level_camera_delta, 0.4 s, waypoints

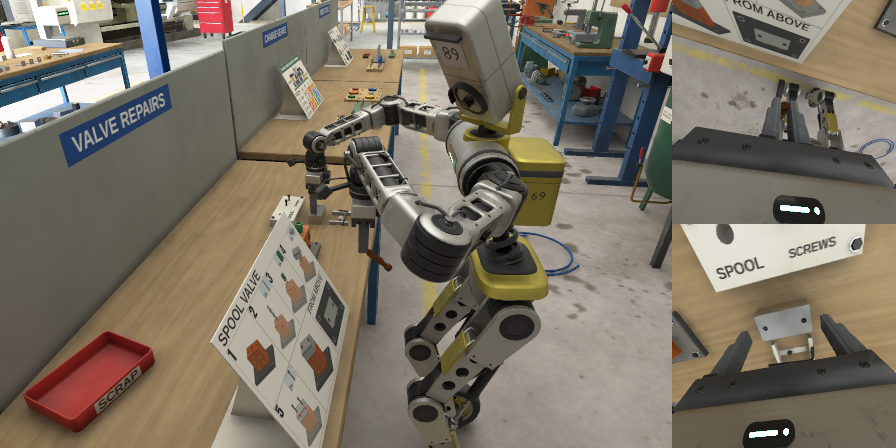R -68 682 1383, 0 100 0, 15 0 99, 96. L 55 525 860, 0 100 0, 10 0 100, 11. Base. Camera 742, 0 48 88, 100 1 0

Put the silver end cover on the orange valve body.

R499516501500501500496 L500500500500500500489 B500500500
